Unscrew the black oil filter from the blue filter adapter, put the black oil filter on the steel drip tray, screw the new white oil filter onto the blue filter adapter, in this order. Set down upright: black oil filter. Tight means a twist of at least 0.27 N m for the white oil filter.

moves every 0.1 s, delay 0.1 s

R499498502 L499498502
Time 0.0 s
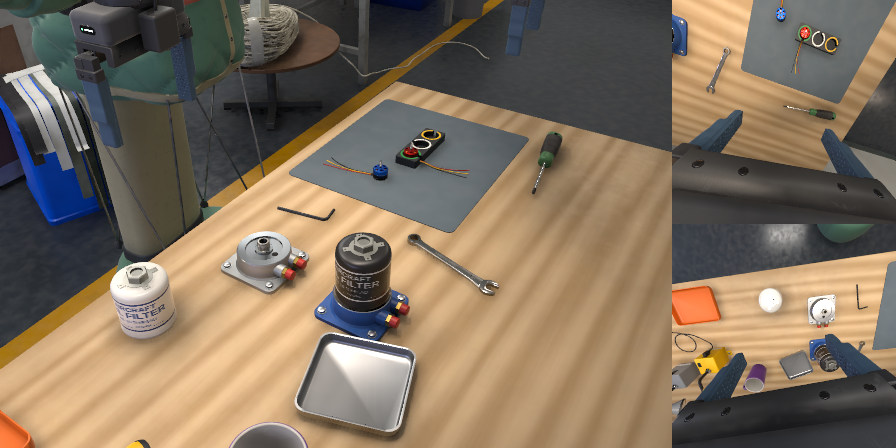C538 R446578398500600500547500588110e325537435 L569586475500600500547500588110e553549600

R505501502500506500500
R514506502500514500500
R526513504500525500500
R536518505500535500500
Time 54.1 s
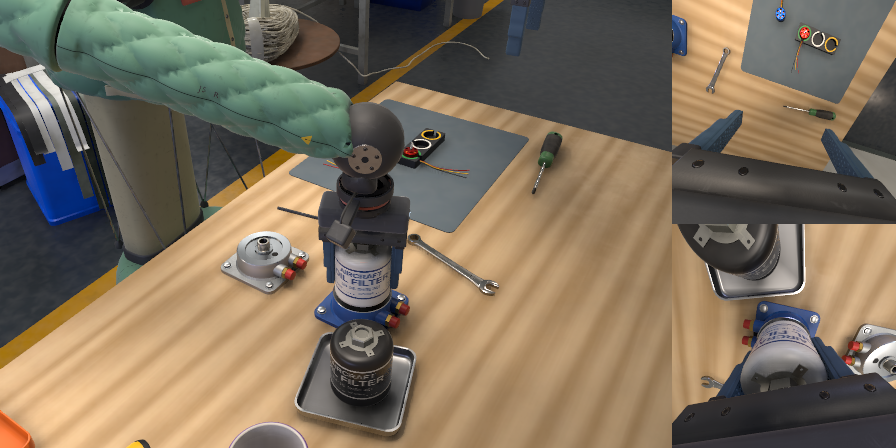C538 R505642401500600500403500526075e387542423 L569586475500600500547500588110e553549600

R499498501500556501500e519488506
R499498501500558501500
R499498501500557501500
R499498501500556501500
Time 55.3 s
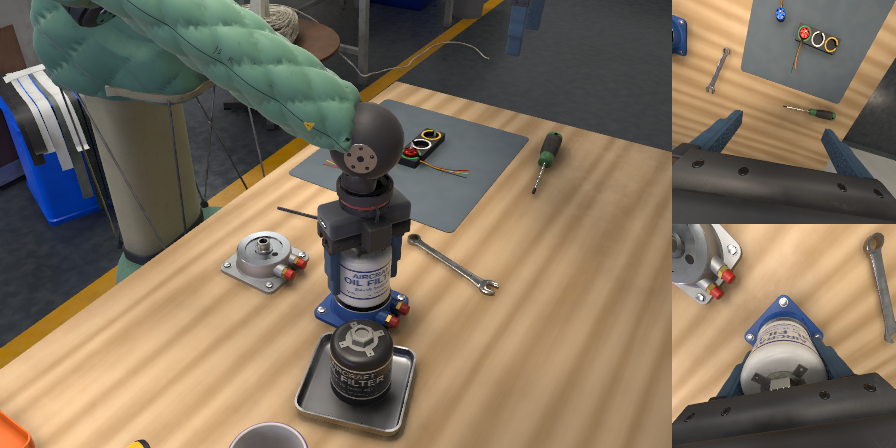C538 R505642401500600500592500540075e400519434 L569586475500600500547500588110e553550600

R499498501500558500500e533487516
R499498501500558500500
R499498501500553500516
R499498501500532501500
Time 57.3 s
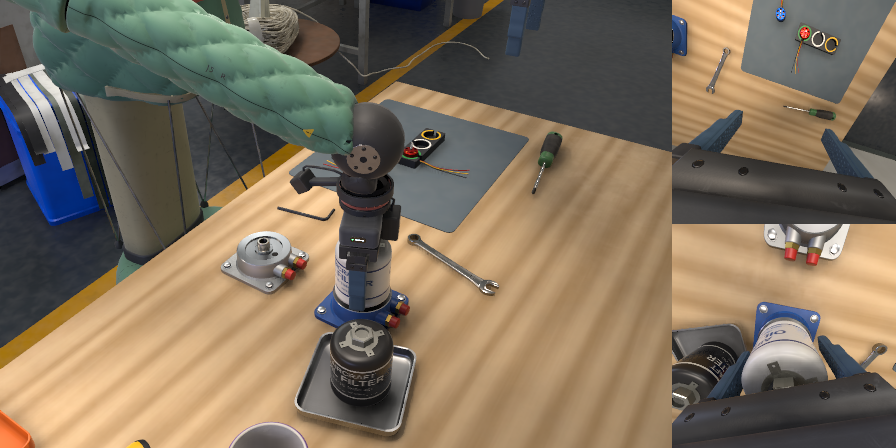C538 R505642401500600500508500600091e392531427 L569586475500600500547500588110e553550600

R499498501500443500500
R499498501500443500500
R500498501500444500500
R500498502500443500500
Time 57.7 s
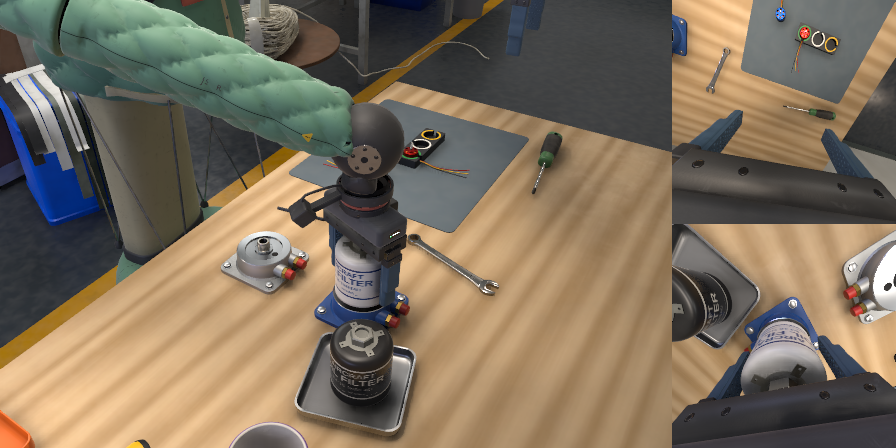C538 R505642401500600500431500572091e388538424 L569586475500600500547500588110e553549600

R500498502500444500500
R499498502500444500500
R499498501500446500500
R499498501500447500500
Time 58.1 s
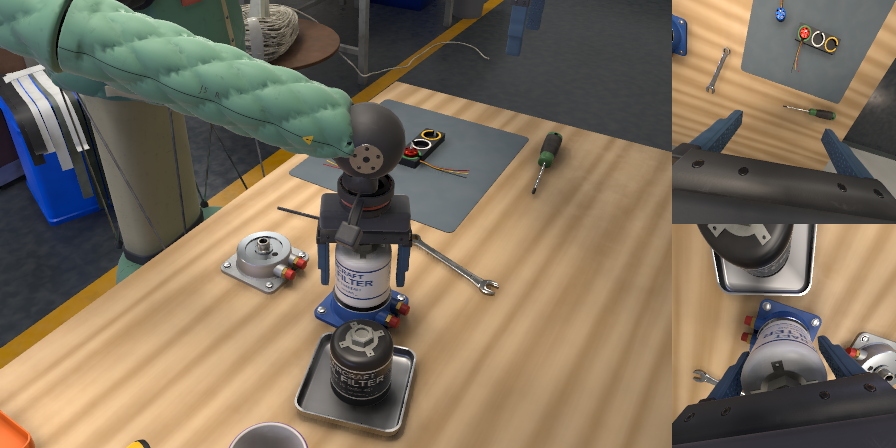C538 R505642401499600500400499505091e386543422 L569586475500600500547500588110e553550600

R500497501500445500500
R499498501500452500460
R499498501500474499460
R499498502500492499460
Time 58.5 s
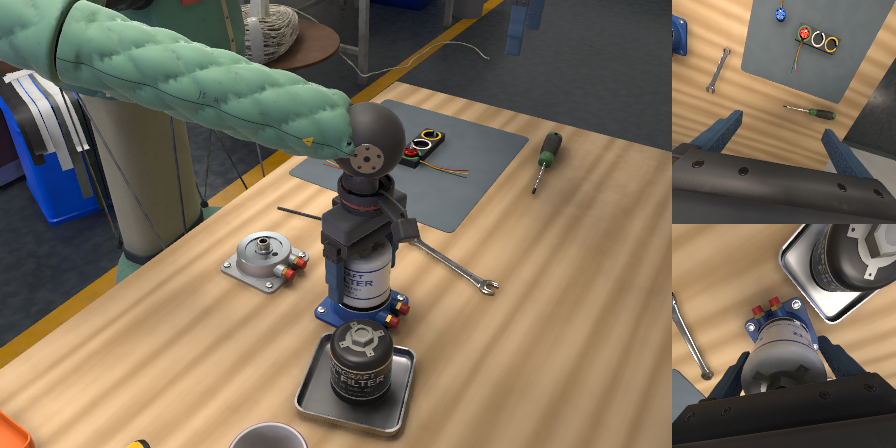C538 R505642401499600500427499431091e385546421 L569586475500600500547500588110e553550600

R499498502500499500460
R499498501500500500490
R499498501500500500490
R499498501500501500490
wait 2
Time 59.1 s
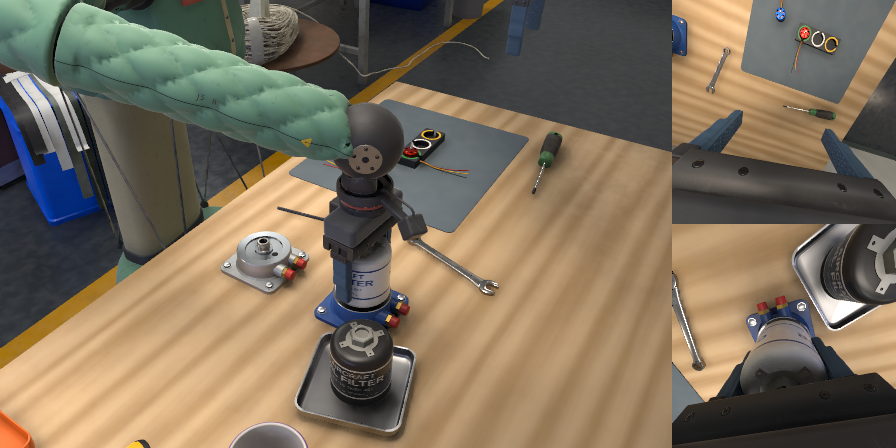C538 R505642401500600500438500422075e385547421 L569586475500600500547500588110e553549600

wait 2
R499498501500522500500e514495502
R499498501500545500500
R499498501500555500500
R499498501500557500500
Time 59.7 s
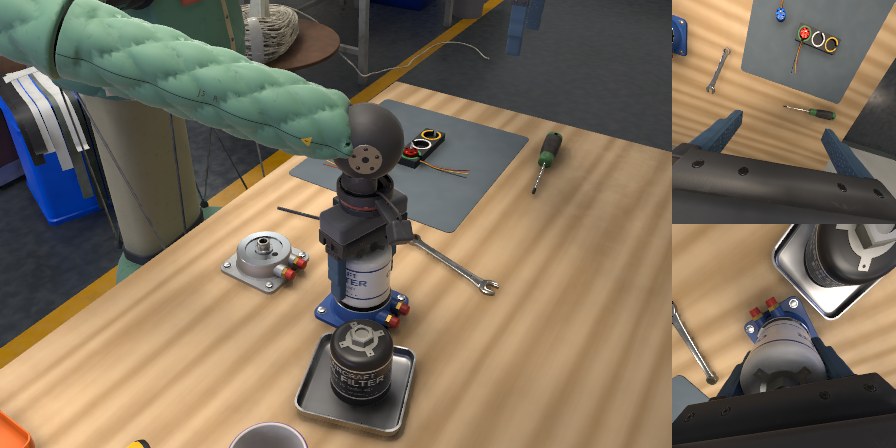C538 R505642401500600500422500437075e386544422 L569586475500600500547500588110e553549600

R499498501500556500500
R499498501500557500500
R499498501500557500500
R499498501500556500500
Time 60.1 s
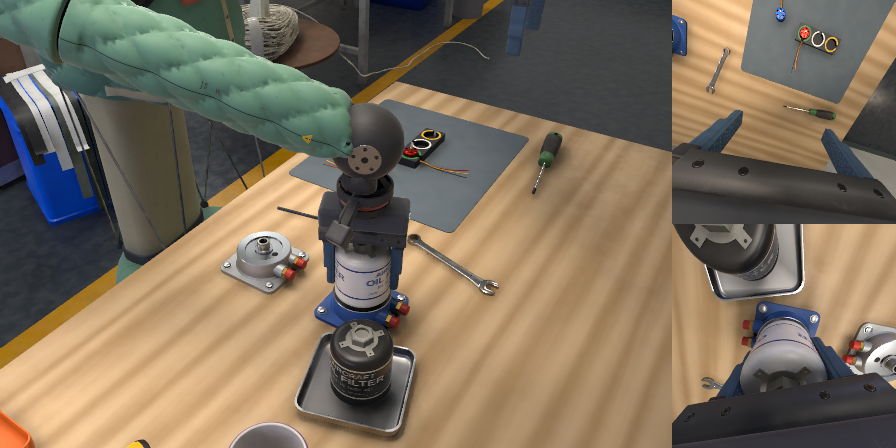C538 R505642401500600500404500528075e388539424 L569586475500600500547500588110e553549600

R499498501500556500500
R499498501500558501500
R499498501500556501500e522487508
R498498501500556501500
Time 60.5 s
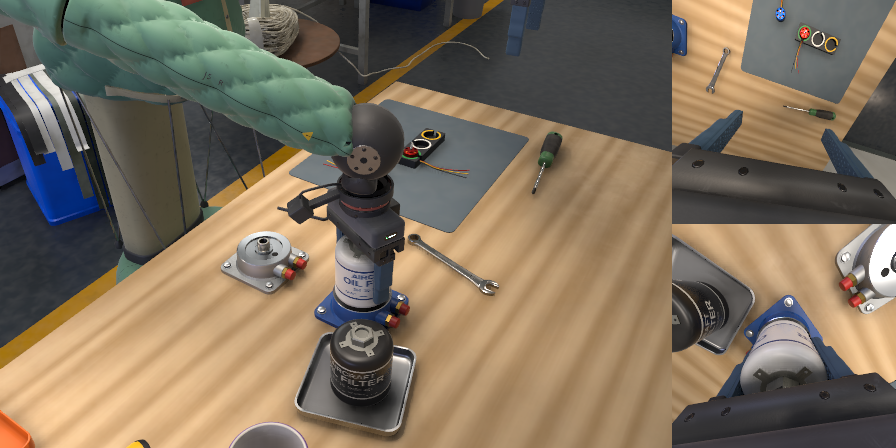C538 R505643401500600500448500586075e391533426 L569586475500600500547500588110e553549600

R498498501500557501500
R498498501500556501500
R498498501500556501500e526486511
R499498502500558501500
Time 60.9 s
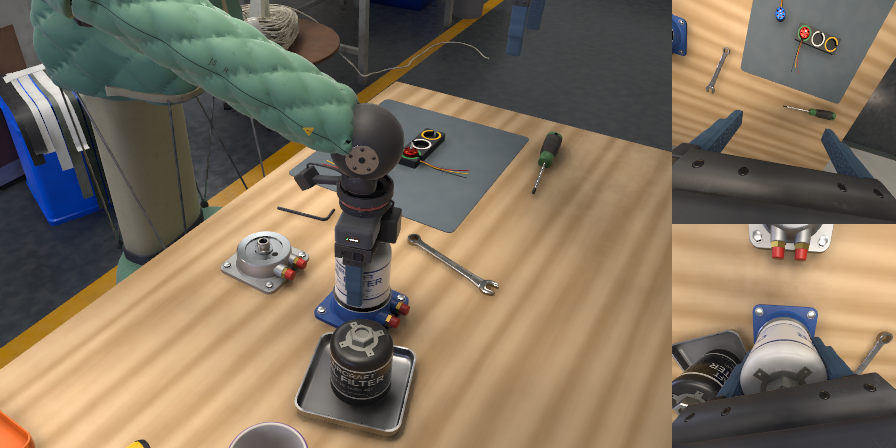C538 R505643401500600500540500592075e396525430 L569586475500600500547500588110e553550600

R499498502500560501500
R499498502500559500500e530486514
R498498502500559500500
R499498502500558500500e533487516
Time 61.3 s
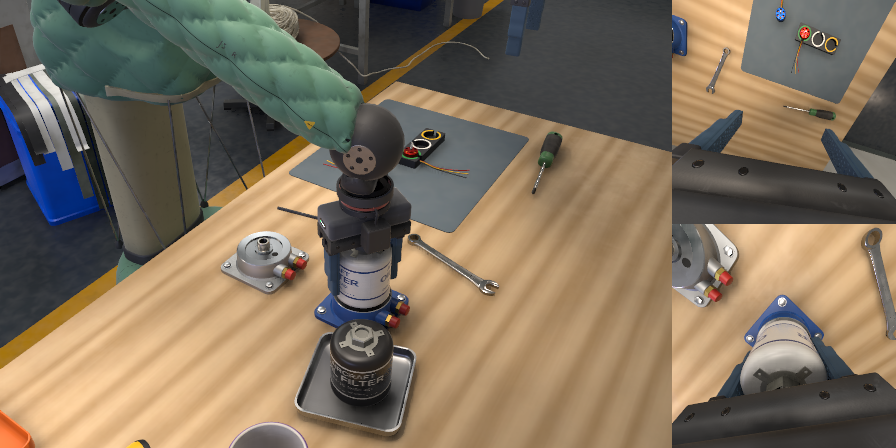C538 R505643401500600500597500526075e404515437 L569586475500600500547500588110e553549600

R499498502500558501500
R499498502500556501500
R499497501500552501516e526498511
R499497501500533501500
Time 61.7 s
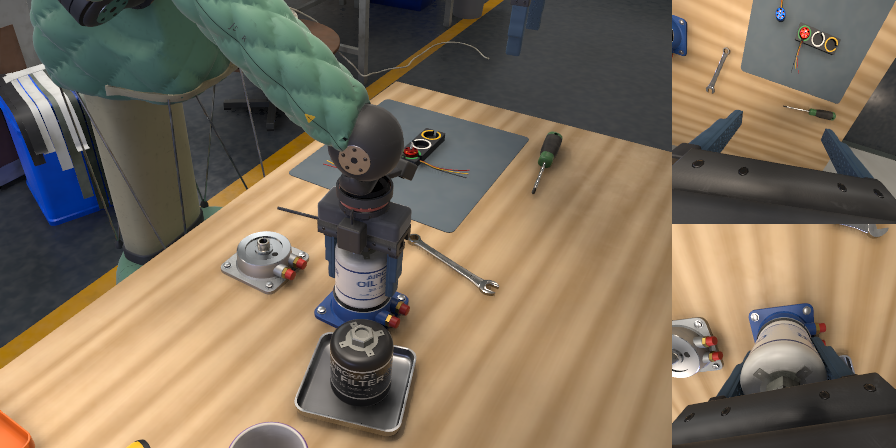C538 R505643401500600500583500444075e414507445 L569586475500600500547500588110e553549600

hold
hold
R499498502499495500500
R500498502499475500500
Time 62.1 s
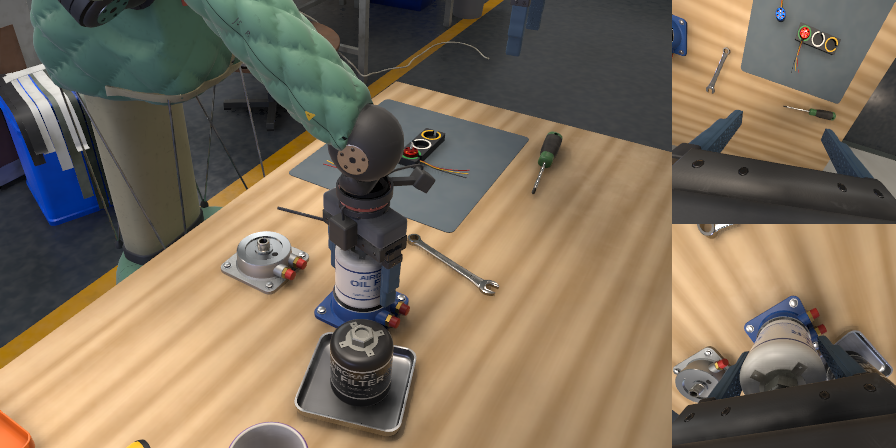C538 R505643401500600501563501422091e416505447 L569586475500600500547500588110e553549600

R500498502500453500500
R499499500500442500500e481532473
R498499500500440500500
R499498502500440500500e487531478
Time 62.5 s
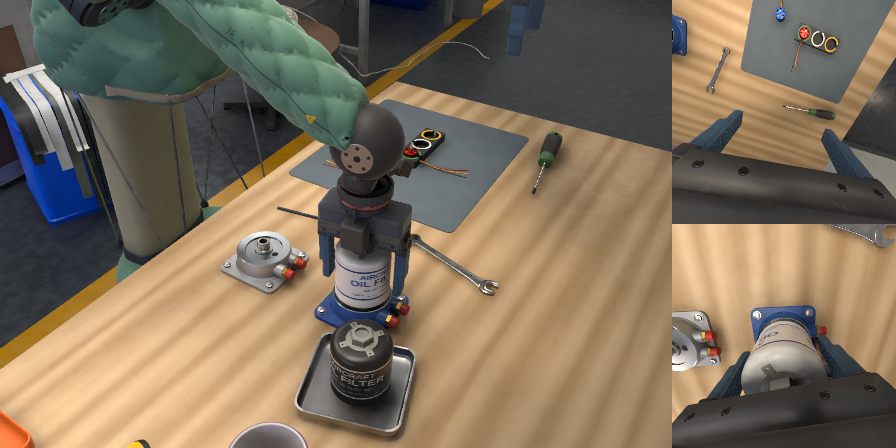C538 R505643402500600500592500460091e408512440 L569586475500600500547500588110e553549600

R500497502500441500500
R500497502500441500500
R499498501500442500500e494528485
R499499501500442500500
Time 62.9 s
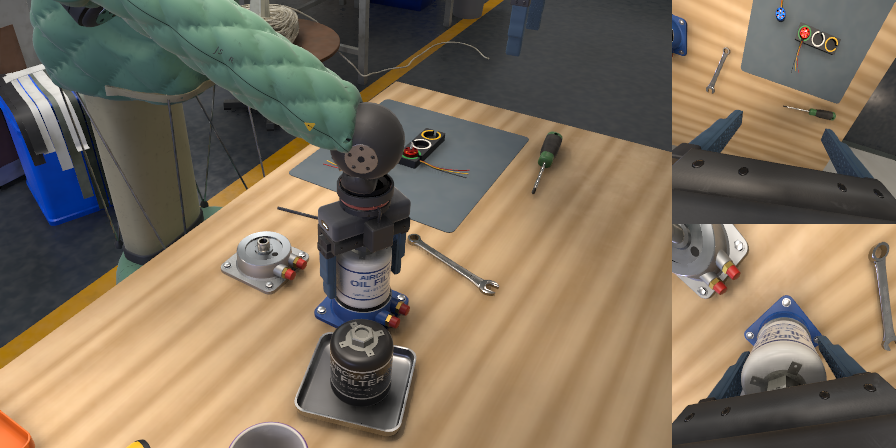C538 R505642402500600500583500556091e399522432 L569586475500600500547500588110e553549600

R500498501500442500500
R499498501500443500500
R499498501500444500500
R499498502500443500500
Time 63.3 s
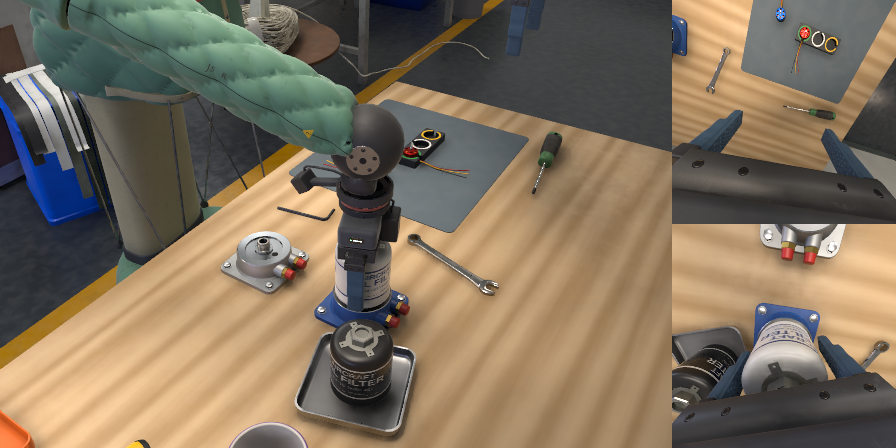C538 R505642401500600500511500599091e393530428 L569586475500600500547500588110e553549600

R500498502500444500500
R500498502500444500500
R499499502500444500500
R499498501500443500500
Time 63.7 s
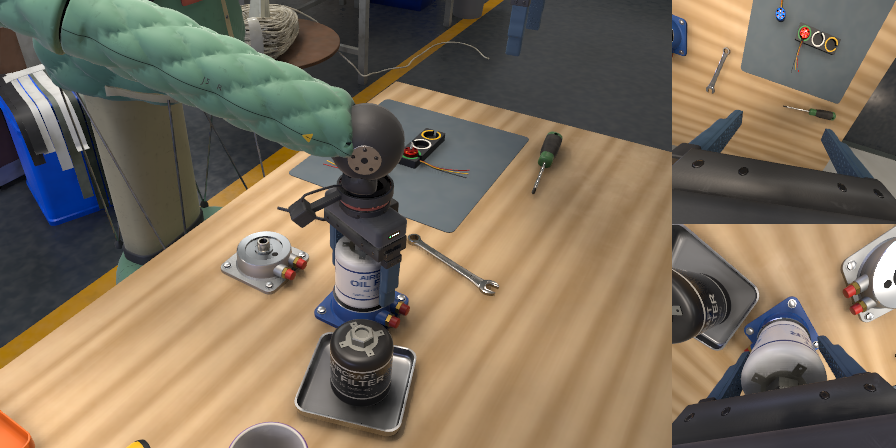C538 R505642401500600500432500574091e389537424 L569586475500600500547500588110e553549600

R499498501500444500500
R500498501500445500500
R499499502500445500500
R500498502500445499500
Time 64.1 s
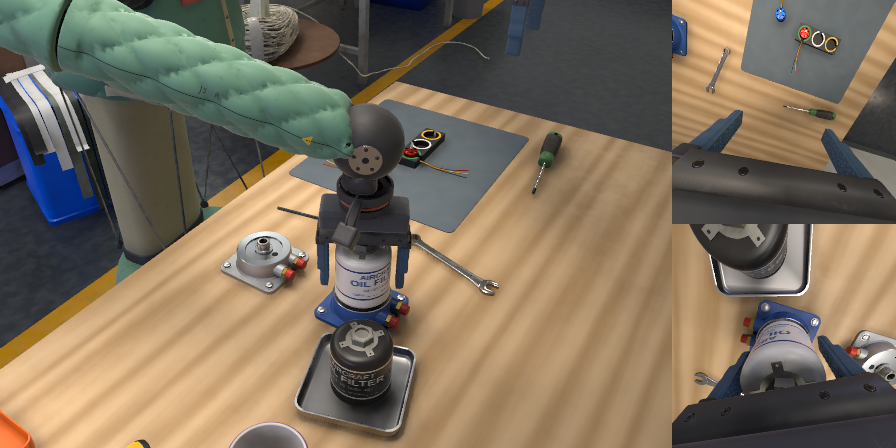C538 R505643401499600500400499498091e387543422 L569586475500600500547500588110e553549600

R500497501500446499500
R499498501500452500460
R499498501500471500460
R499498501500490500460
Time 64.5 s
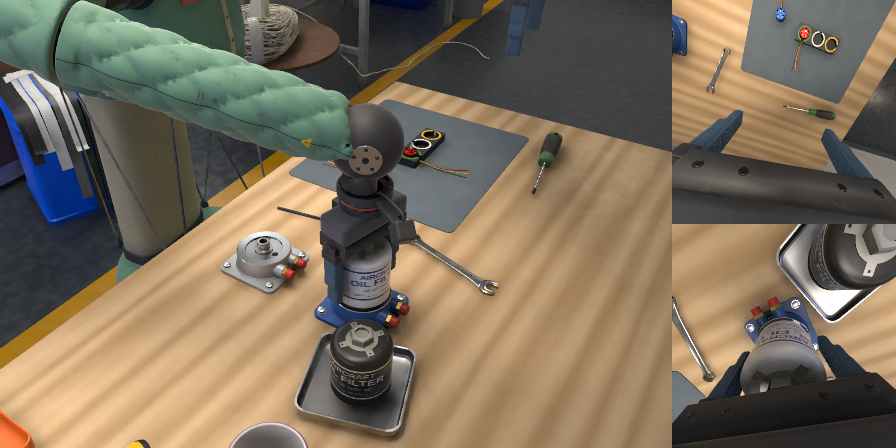C538 R505643401500600500431500427091e385546421 L569586475500600500547500588110e553549600

hold
R499498501500500500460
R499498501500500500490
R499498501500500500490
R499498501500500500490
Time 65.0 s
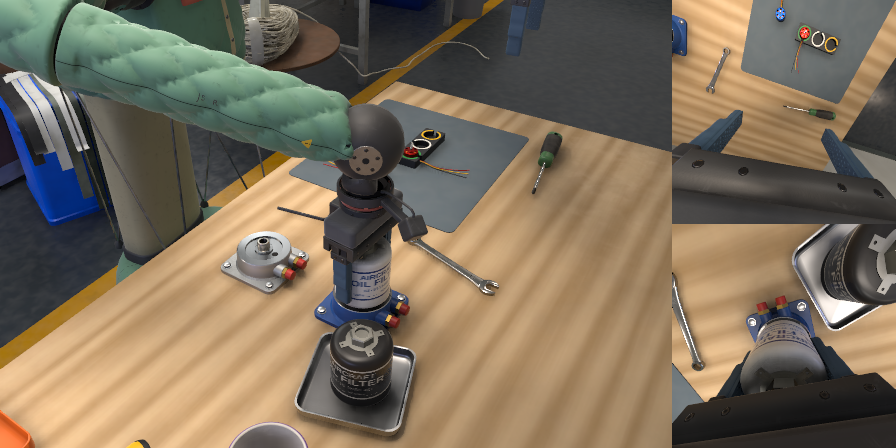C538 R505643401500600500438500421075e385547421 L569586475500600500547500588110e553549600

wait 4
R499498501500523500500e515492503
R499498501500546500500
R499498501500554500500
R499498501500557500500
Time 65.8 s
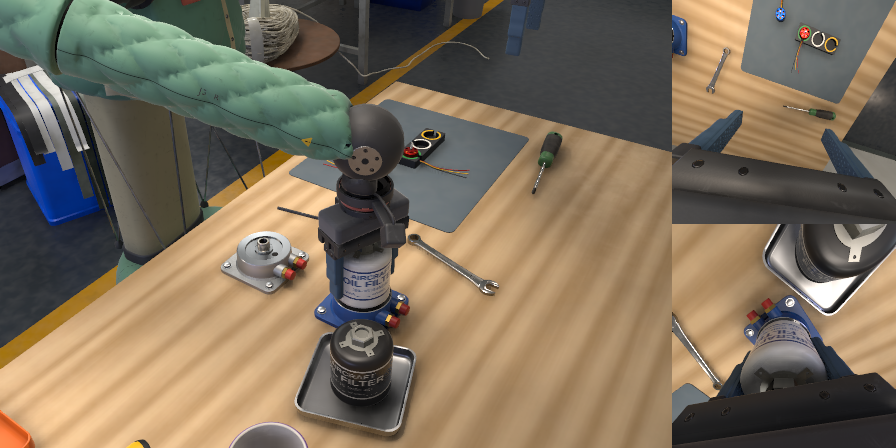C538 R505643401500600500411500455075e386543422 L569586475500600500547500588110e553549600

R499498501500557500500
R499498501500557500500
R499498501499558501500
R499498501499557501500
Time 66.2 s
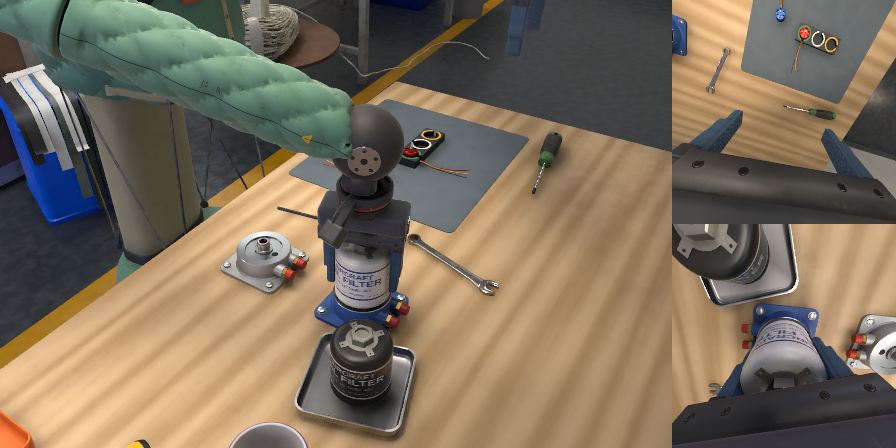C538 R505643401500600500407500537075e389538424 L569586475500600500547500588110e553549600

R499498501500556501500
R498498501500557501500
R498498501500557501500
R498498501500556501500e523487509
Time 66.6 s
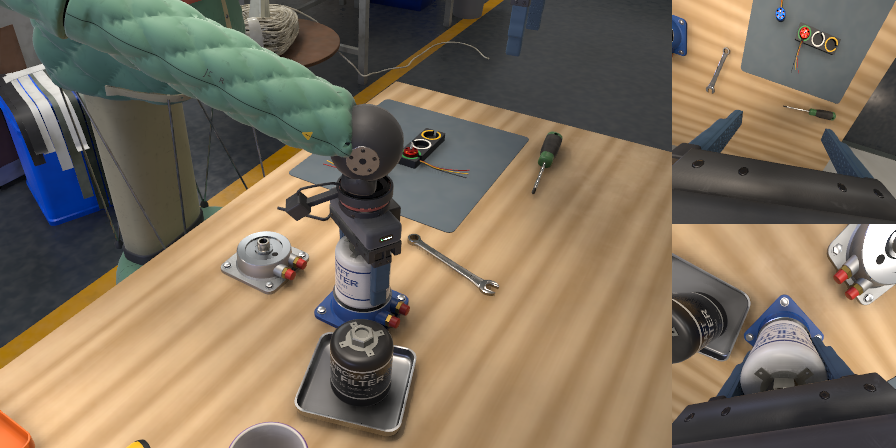C538 R505643401501600500467500595075e392532427 L569586475500600500547500588110e553549600

R499498501500557501500
R499498501500558501500
R499498502500558501500e527487511
R498498502500560501500
